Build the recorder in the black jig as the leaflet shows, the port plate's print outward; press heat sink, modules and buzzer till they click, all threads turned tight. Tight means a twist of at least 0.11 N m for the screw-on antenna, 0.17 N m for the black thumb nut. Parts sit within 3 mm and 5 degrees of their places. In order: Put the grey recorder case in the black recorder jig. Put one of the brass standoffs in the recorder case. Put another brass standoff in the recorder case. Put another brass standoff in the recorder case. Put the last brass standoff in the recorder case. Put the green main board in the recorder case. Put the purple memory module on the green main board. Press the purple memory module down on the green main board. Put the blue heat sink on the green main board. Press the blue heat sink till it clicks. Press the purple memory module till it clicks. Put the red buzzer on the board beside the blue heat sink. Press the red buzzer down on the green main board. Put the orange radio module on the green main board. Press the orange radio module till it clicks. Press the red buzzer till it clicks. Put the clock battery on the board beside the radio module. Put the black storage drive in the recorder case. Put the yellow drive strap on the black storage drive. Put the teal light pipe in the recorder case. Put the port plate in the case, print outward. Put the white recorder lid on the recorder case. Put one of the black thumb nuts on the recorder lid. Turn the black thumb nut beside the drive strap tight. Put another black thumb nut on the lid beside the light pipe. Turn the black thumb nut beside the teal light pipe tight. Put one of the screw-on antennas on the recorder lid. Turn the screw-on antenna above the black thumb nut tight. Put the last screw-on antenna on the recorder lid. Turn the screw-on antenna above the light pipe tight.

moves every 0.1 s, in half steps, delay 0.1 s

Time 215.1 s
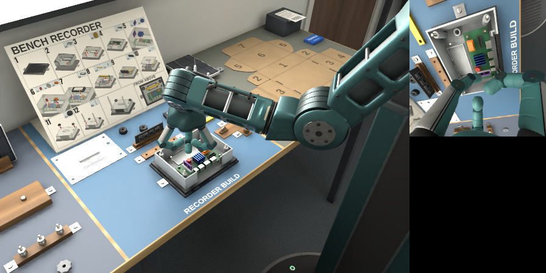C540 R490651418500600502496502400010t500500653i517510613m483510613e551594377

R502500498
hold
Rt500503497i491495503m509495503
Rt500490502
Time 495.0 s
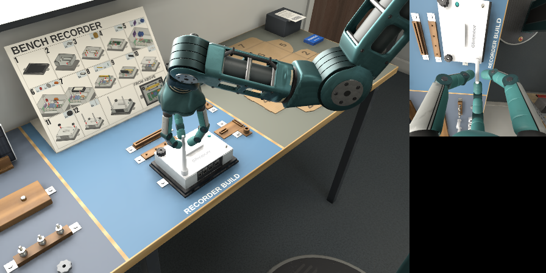C540 R488628402500600499531499405016t500484653i514508652m486508653e559582388

R498464500
R498478500
R500490500
hold
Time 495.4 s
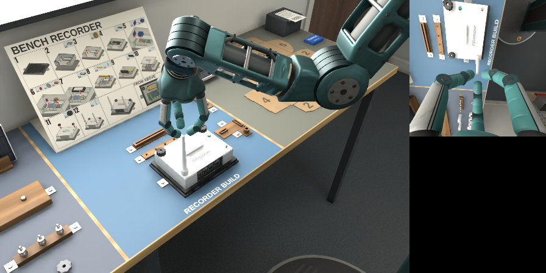C540 R488621402500600499531499405016t500484653i514508652m486508653e557581388

hold
Rt500497500i503502500m497502500
Rt500495500i504503500m495503500
hold
hold
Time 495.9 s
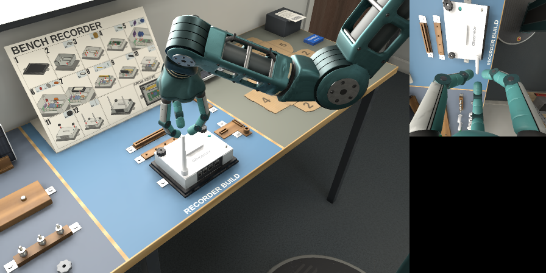C540 R488621402501600499531499405021t500481653i516509652m484509653e557581388

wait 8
R498500500
hold
hold
hold
R501496514
R501492530
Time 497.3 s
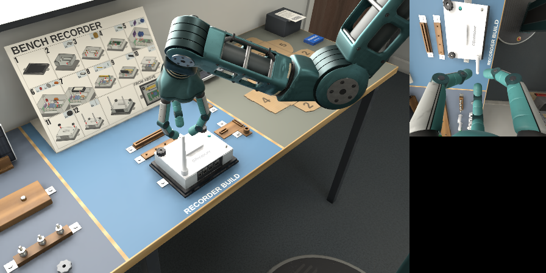C540 R488621402501600499531499405026t500479653i518511652m481511653e557581388

R503488554
R502486576500498500500
R504482600
R506478614500498500500
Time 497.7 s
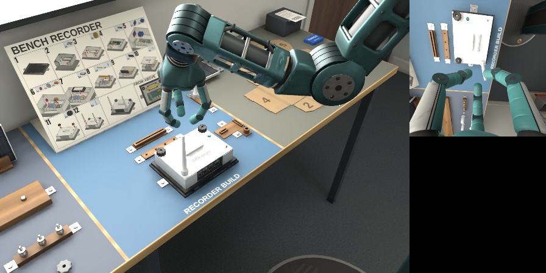C540 R488619412501600499531499405026t500479653i518511652m481511653e557581392

R506476620500498500500
R506476620502496500500
R506476618
R506476618502498502500
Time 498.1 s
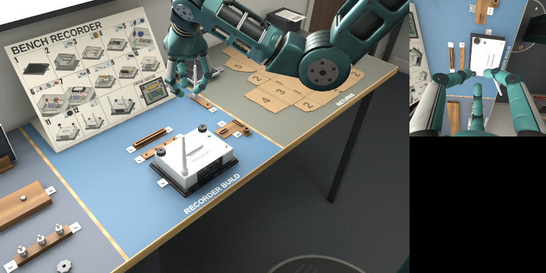C540 R490615436501600499533499406026t500479653i518511652m481511653e554579401

R506476618500498502500
R506476620500496500500
R506476620
R506478620502498500500
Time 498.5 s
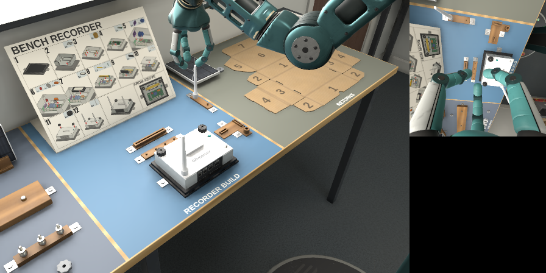C540 R491610460501600499535499406026t500479653i518511652m481511653e550574413

R506476618502498502500
R506476616
R505478606500498500500
R504482590500496500500
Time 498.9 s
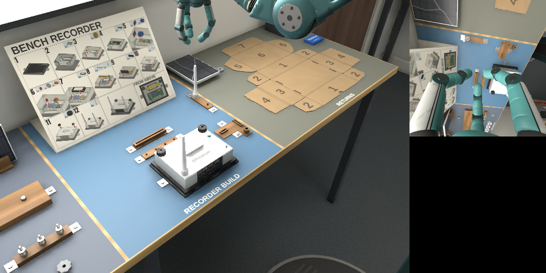C540 R492605485501600499536499407026t500479653i518511652m481511653e547565427

R503486564
R501492540
R500496518
R501498506
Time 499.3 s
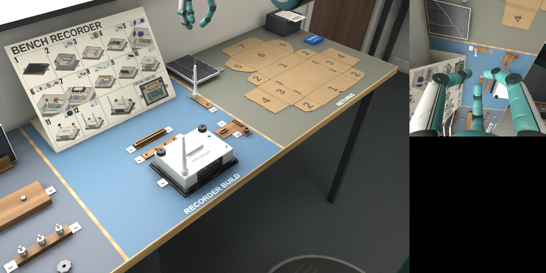C540 R493602499501600499538499408026t500479653i518511652m481511653e545556437

hold
hold
hold
R500506500e500510498
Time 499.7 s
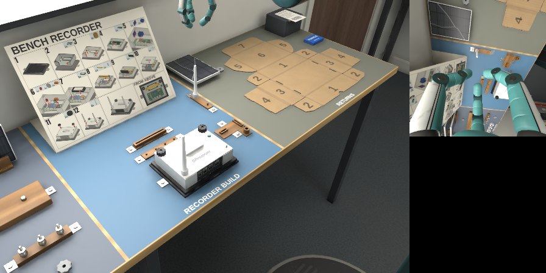C540 R493602500501600499538499407026t500479653i518511652m481511653e545555438

R500520500e500522498
R500536498e500538498
R500546500e500546498
R500556500e502550498
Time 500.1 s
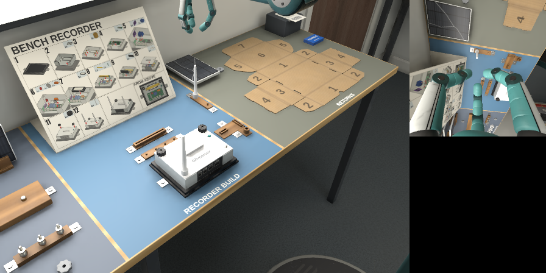C540 R493607500501600499538499407026t500479653i518511652m481511653e545559437

R500554502e502548498
R500552500e500546498
R500546500e500546500
R500546500e500546498
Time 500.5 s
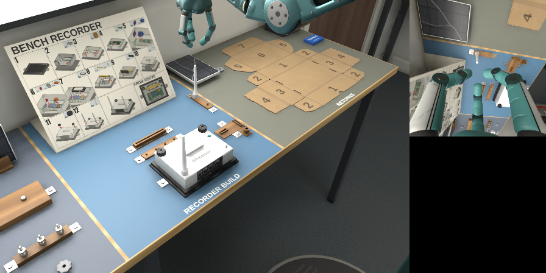C540 R493618500501600499538499407026t500479653i518511652m481511653e545569437

R500542500e500546500
R500544500e500546500
R500546500e500546498
R500544500e500546498
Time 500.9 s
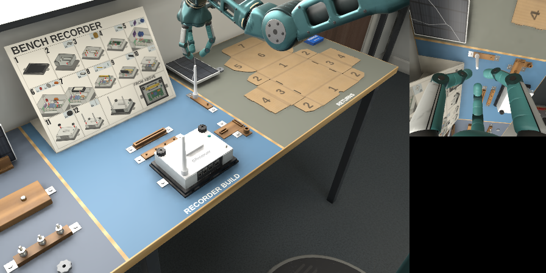C540 R493628500501600499538499407026t500479653i518511652m481511653e545579437

R500538500e500546500
R500528500e498540500
R500514500
hold
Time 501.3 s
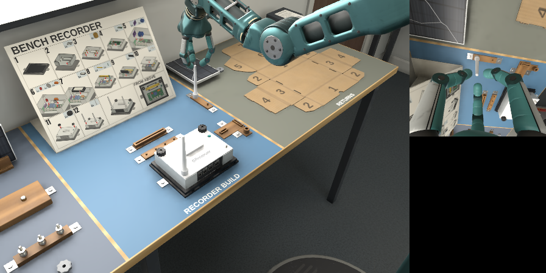C540 R493635500501600499538499407026t500479653i518511652m481511653e545588437

hold
hold
hold
R500508500
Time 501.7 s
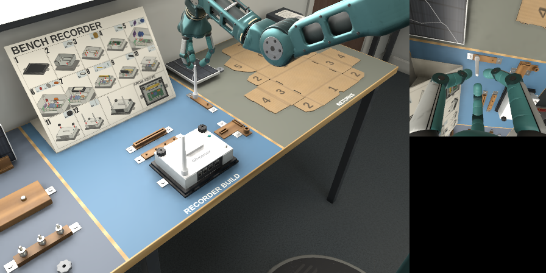C540 R493635500501600499538499407026t500479653i518511652m481511653e545588438

R500514500
R500526500
R500534500
R500546498
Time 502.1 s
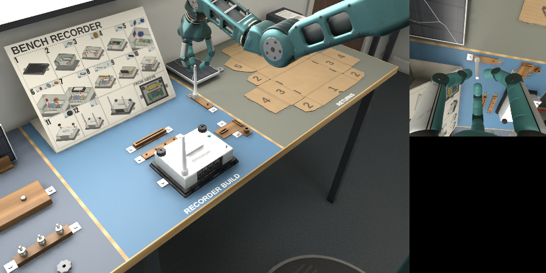C540 R493638500501600499538499407026t500479653i518511652m481511653e545589437

R500552500
R500554500502500502500
R502554500
R502552498
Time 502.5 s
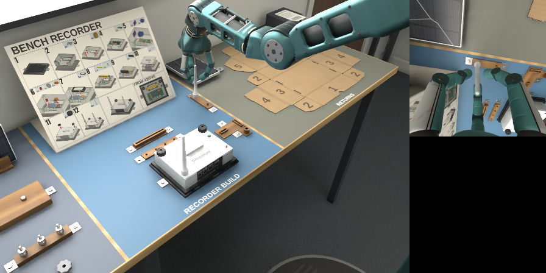C540 R493649500500600500538500407026t500479653i518511652m481511653e545590437

R500548500
R500538500
R500530500
R500520500
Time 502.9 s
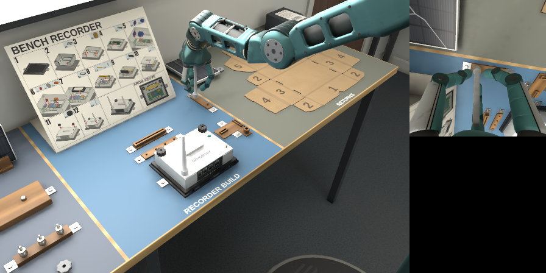C540 R493658500500600500538500407026t500479653i518511652m481511653e545590437

R500510500
hold
R500500500
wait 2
Rt500506500i496498500m505497500
hold
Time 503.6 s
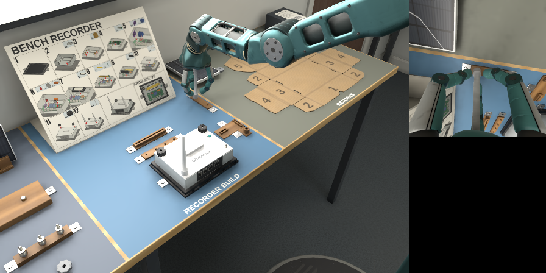C540 R493660500500600500538500407026t500479653i518511652m481511653e545589437

Rt500506500i496497500m505497500
Rt500506500i496497500m505497500
Rt500506500i496497500m505497500
Rt500506500i495497500m505497500
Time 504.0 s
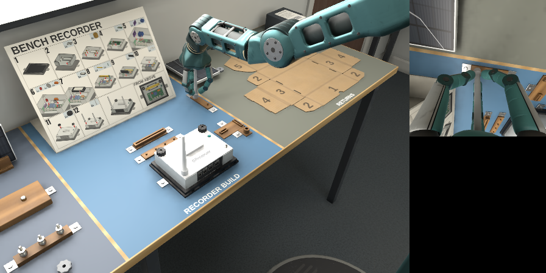C540 R493660500500600500538500407013t500486653i514508653m487508653e545589437

Rt500499500i495497500m505497500
Rt500504497i495497497m505497497
Rt500510494i490494493m511494492
Rt500515492i485491489m516491488
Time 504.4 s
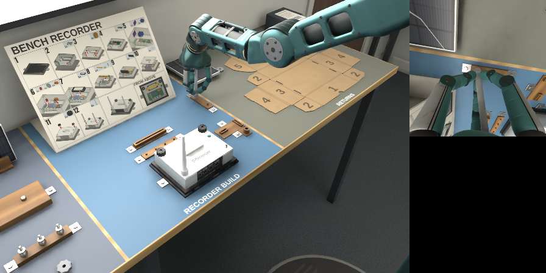C540 R493660500500600500538500407008t500488653i511506654m490506654e545589437

Ri484491489m516490489
hold
Ri485491490
hold
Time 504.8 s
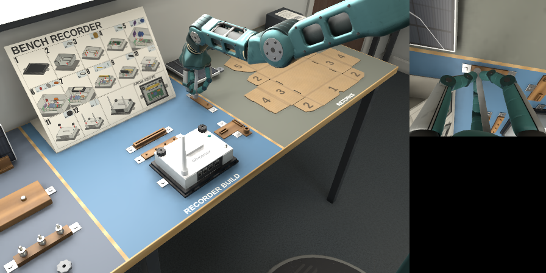C540 R493660500500600500538500407005t500490652i511506652m491505652e545589437

hold
R500496500
R500490500
R500484500
R502478498
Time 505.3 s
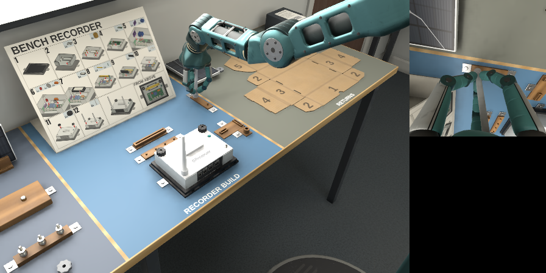C540 R493659500500600500538500407005t500490652i511506652m491505652e545589437

R511476487
R522478474
R535488461
R542494454
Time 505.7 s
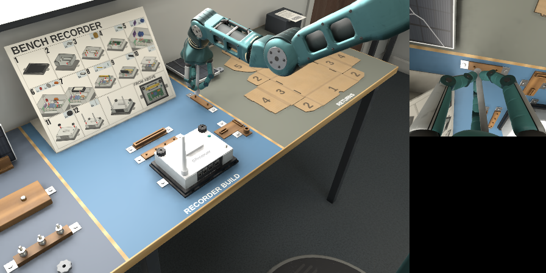C540 R495655498500600500538500407005t500490652i511506652m491505652e548594434

R539502459
R528502470
R513502483
hold
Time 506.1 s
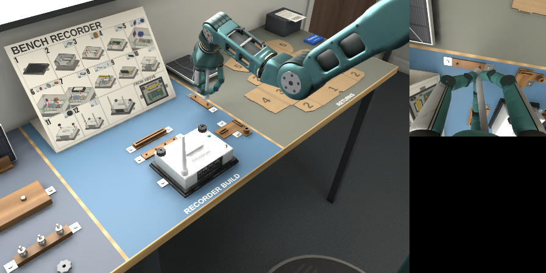C540 R502654489499600501538501407005t500490652i511506652m491505652e555604426

hold
R500500502
hold
hold
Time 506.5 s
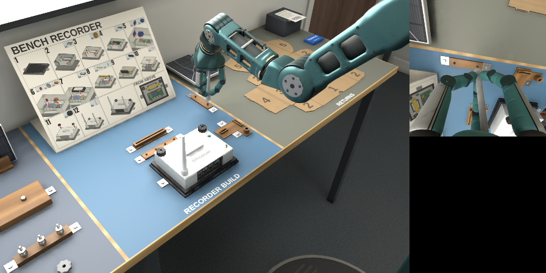C540 R503654489500600500538500407005t500490652i511506652m491505652e556604426

B496500500
B483500500
B467500500
B456500500
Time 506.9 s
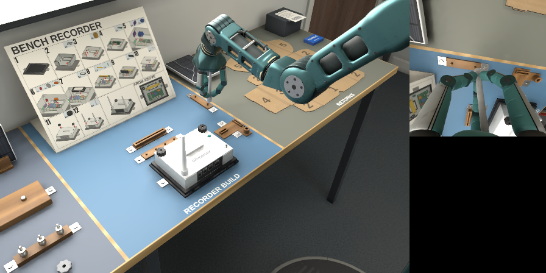C540 R505655487500600500538500407005t500490652i511506652m491505652e557604424

Ri485490490m515491490 B456500500
B465500500
B482500500
hold
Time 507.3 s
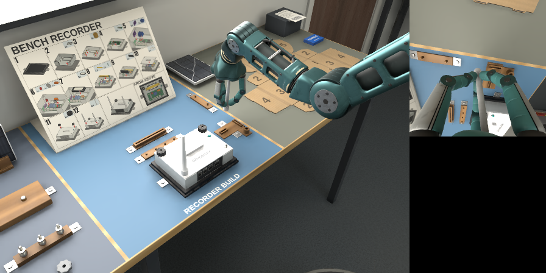C540 R517653473499600501538501407005t500490652i511506652m491505652e568604412

hold
hold
Ri485490490m515491490
Ri485490490m515491490
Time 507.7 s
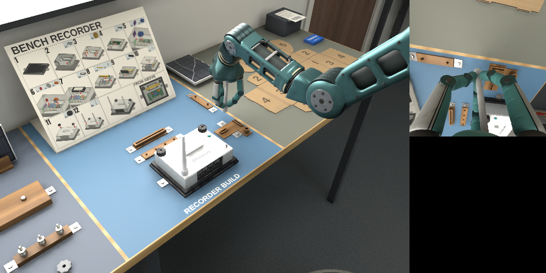C540 R515655475500600500538500407005t500490652i511506652m491505652e569604411

Ri485490490m515491490
Ri485490490m515490490
Rt500512494i485490490
Ri485490490
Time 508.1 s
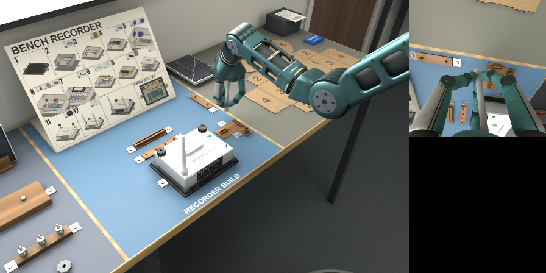C540 R516654474500600500538500407005t500490652i511506652m491505652e569604411

Ri485490490
R502494498i485490490
R500488500i485489490e500488500
R498476502i485489490e500474500
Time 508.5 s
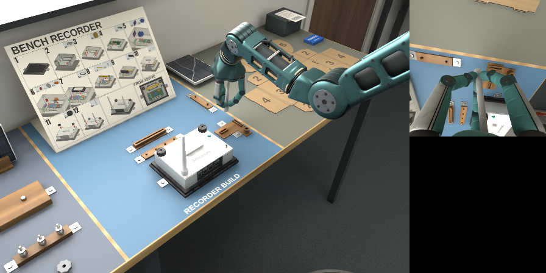C540 R516654474500600500538500407005t500490652i511506652m491505652e569604411

R498462502i485489490e500462500
R502450500i485489490e500458500
R502444498i485489490e500456500
R502450498i485489490m515490490e500456500
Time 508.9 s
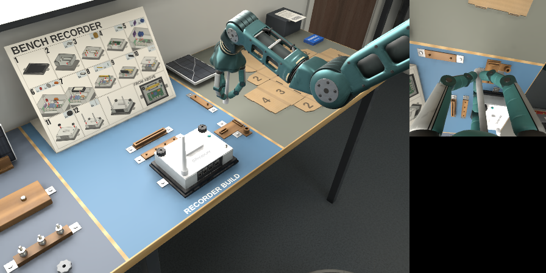C540 R516645474500600500538500407005t500490652i511506652m491505652e569598411

R500456500i485489490m515490490e500456500
R498460500i485489490m515490490e500456500
R498458500i485489490m515490490e500456500
R500458500i485489490m515490490e500456500
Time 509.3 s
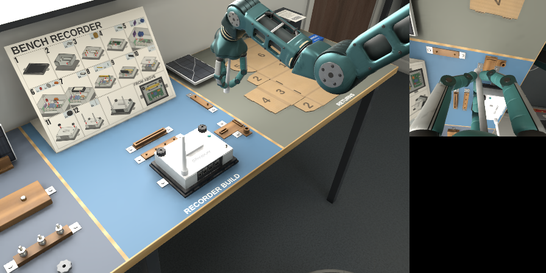C540 R516636474500600500538500407005t500490652i511506652m491505652e569589411

R502456500i485489490m515490490e500456500
R502456500i485489490m515490490e500456500
R500456500i485489490m515490491e500456500
R500456500i485489490m515490491e500456500
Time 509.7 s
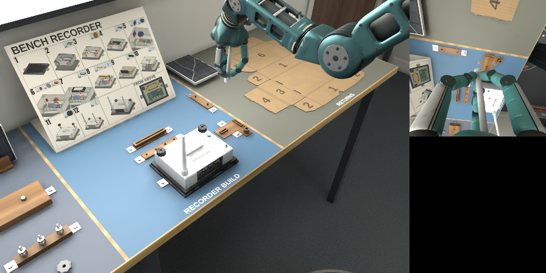C540 R516627474500600500538500407005t500490652i511506652m491505652e569580411

R500462500i485489490m515490490e500456500
R500474500i485489490m515490490e500462500
Ri485489490m515490490
Ri485489490m515490490
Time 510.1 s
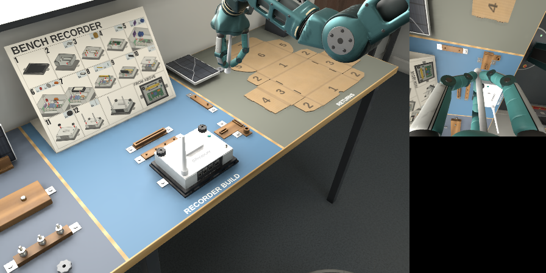C540 R516620474500600500538500407005t500490652i511506652m491505652e569571411

R500500500i485489490m515490490
Ri485489490m515490490
Ri485489490m515490490
R500500498i485489490m515490490
R499504488500502500500i485489490m515490490
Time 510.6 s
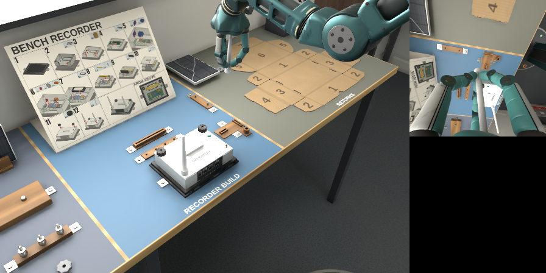C540 R516620474500600500538500407005t500490652i511506652m491505652e569570411

R500512472500506500500i485489490m515490490
R497526446500510500500i485489490m515490490
R498538424500514500500i485489490m515490490
R496550402500520500500i485489490m515490490
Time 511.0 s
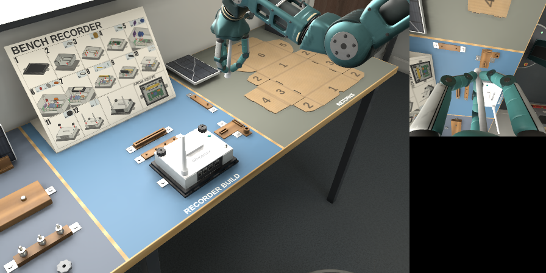C540 R516623468500600500534500406005t500490652i511506652m491505652e570573407

R495556390500522500500i485489490m515490490
R496560382500522500500i485489490m515490490
R496558386500522500500i485489490m515490490
R497552396500522500500i485488490m515490490
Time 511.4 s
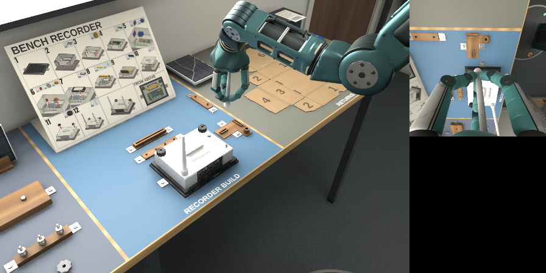C540 R515634447500600501521501402005t500490652i511506652m491505652e574579394

R497544412500518500500i485488490m515490490
R497532436498512500500i485488490m515490490
R496522458498508500500i486488490m515490490
R498510482i486488490m515490490
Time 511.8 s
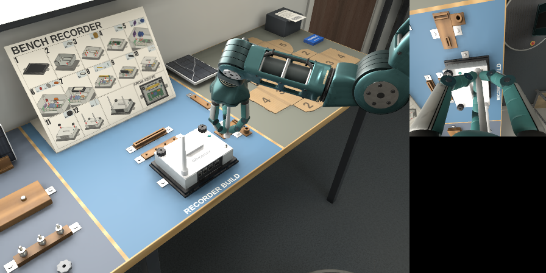C540 R514643428500600501508501400005t500490652i511506652m491505652e577582386

R499504494i486488490m515490490
Ri486488490m515490490
Ri486488490m515490490
Ri486488490m515490490
R498502502494500497500i486488490m515490490
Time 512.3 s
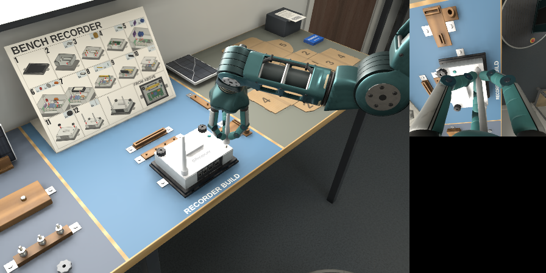C540 R514645426500600501506501400005t500490652i511506652m491505652e577582385

R496504502489500493500i486488490m515490490
R496506502492496495500i486488490m515490490
R498506500498490498500i486488490m515490490
R500506500500476500500i486488490m515490490
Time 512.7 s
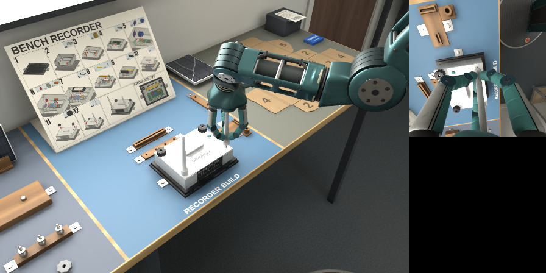C540 R514645426503600496507495400005t500490652i511506652m491505652e574581387

R500506498500460500500i486488490m515490490
R502506498500444500500i486488490m515490490
R502504498500436502500i486488490m515489490
R500504498500432502500i486488490m515489490
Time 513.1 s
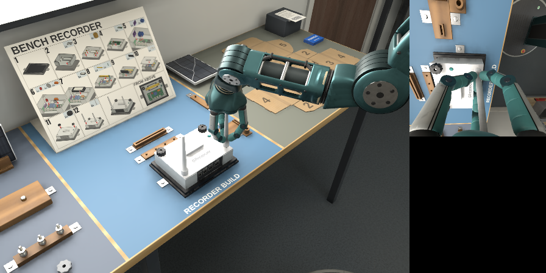C540 R514647426504600496532495405005t500490652i511506652m491505652e578582386

R500502498500436500500i486488490m515489490
R500502500500458500500i486488490m515489490
R500502500i486488490m515489490
Ri486488490m515489490
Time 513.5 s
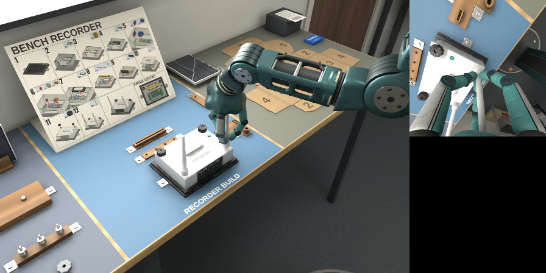C540 R514647426505600498568496427005t500490652i511506652m491505652e582584385

Ri486488490m515489490
R500502500500508500500i486488490m514489490
R502502500500546500500i487488490m514490490
R502502502500588502500i487488491m514490491
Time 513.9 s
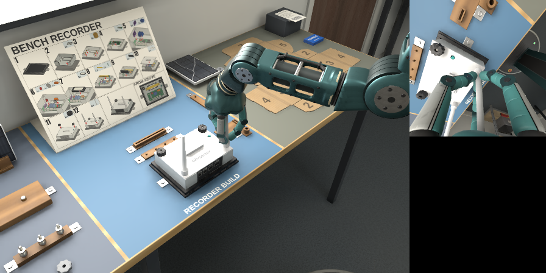C540 R514647426505600498567496426005t500490652i511506652m491505652e582584385

R500502502502612502500i487488491m514490491
R500502502502616500500i487488491m514490491
R500502502502618500500t500511494i487488491m513490491
R502502502502616500500i487488491m513490491
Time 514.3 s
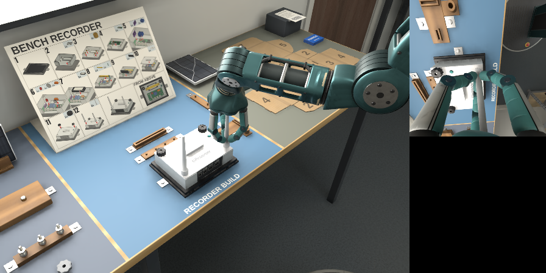C540 R514647426501600496505496400005t500490652i511506652m491505652e575581386

R502504502504616498500i487488491m513490491
R504502500502618498500i487488491m513490491
R504502500502618498500i487488491m513490491
R502504500500616498500i487488491m513490491
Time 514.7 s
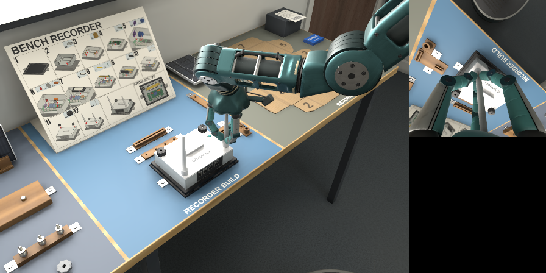C540 R514647426498600498430498428005t500490652i511506652m490505652e563574391

R500502500500616496500i487488491m513490491
R502502500500618496500i487488491m513490491
R502502500498616498500i487488491m513490491
R502502500498616500500i487488491m513490492
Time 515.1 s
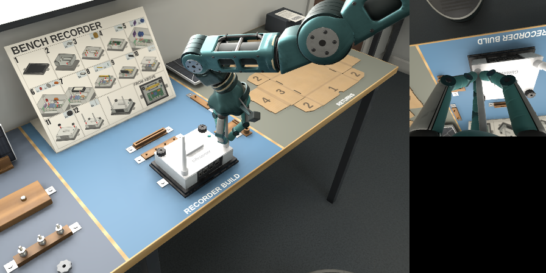C540 R514647426499600501400499502005t500490652i511506652m491505652e552564400

R502504500498618500500i487488491m513490492
R502504500498618500500i487488491m513490492
R502504500498618500500i487488491m513490491
R502504500498616502500i487488491m513490491
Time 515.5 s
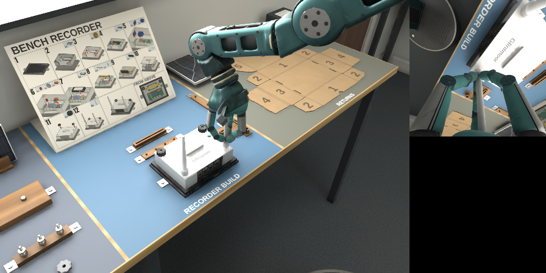C540 R514647426500600501434500575005t500490652i511506652m490506652e553561407

R500504500500616502500i487488491m513490491
R500500498500616502500i487488491m513490491
R500498498500616502500i487488491m513490491
R500498498500618502500i487488491m513490491
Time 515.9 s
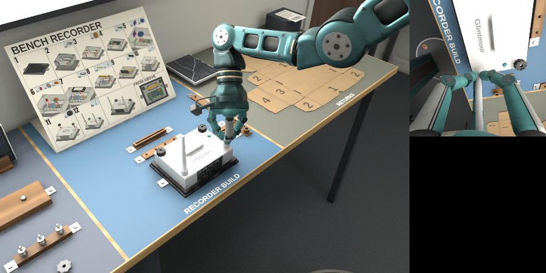C540 R514648426500600501509499600006t500490652i511506652m490506652e566572404

R500500500500618500500i487488491m513490491
R500500500500616500500i487488491m513490491
R502498498500616502500i487488491m513490492
R502498498500616502500i487488491m513490492
